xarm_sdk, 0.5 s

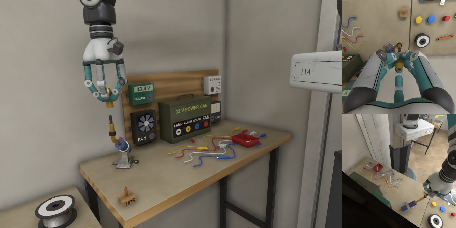R 612 -228 1117, 0 0 -100, 89 -46 0, 13, tips 0 -14 145, 13 -4 146, 8 12 146, -9 12 146, -14 -5 145. Camera 529 363 1194, -14 -96 -23, -99 15 -4
arm.set_servo_cartesian([612.3, -228.3, 1116.8, -179.9, 0.0, 62.9])
arm.set_gripper_position(71)
arm.move_thumb(0.0, -13.8, 145.2)
arm.move_index(13.5, -4.3, 145.5)
arm.move_middle(8.4, 12.2, 145.6)
arm.move_ring(-9.1, 12.3, 145.8)
arm.move_little(-14.0, -4.6, 144.8)

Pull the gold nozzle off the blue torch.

arm.set_servo_cartesian([585.3, -226.0, 1106.5, -179.7, 0.1, 54.0])
arm.set_gripper_position(0)
arm.move_thumb(0.0, -7.1, 141.4)
arm.move_index(2.8, 1.9, 138.8)
arm.move_middle(3.5, 0.2, 138.6)
arm.move_ring(-2.2, 0.3, 137.9)
arm.move_little(-7.3, 1.5, 139.9)
